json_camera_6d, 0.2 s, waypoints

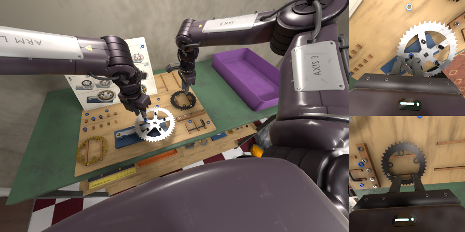R 58 -146 648, 0 57 82, -32 -78 53, 30. L -150 -9 520, 0 56 83, 92 33 -23, 26. Base. Camera 1387, 0 -56 -83
{"right": {"position": [0.058, -0.146, 0.648], "rotation": [-0.946, 0.266, -0.185, -0.324, -0.781, 0.534], "gripper": 0.030}, "left": {"position": [-0.150, -0.009, 0.520], "rotation": [0.402, -0.755, 0.518, 0.916, 0.333, -0.225], "gripper": 0.026}, "base": [0.000, 0.000, 0.000]}

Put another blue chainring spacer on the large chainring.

{"right": {"position": [0.038, -0.140, 0.644], "rotation": [-0.946, 0.268, -0.183, -0.324, -0.780, 0.535], "gripper": 0.030}, "left": {"position": [-0.198, -0.025, 0.531], "rotation": [0.038, -0.824, 0.566, 0.999, 0.033, -0.020], "gripper": 0.030}, "base": [0.000, 0.000, 0.000]}
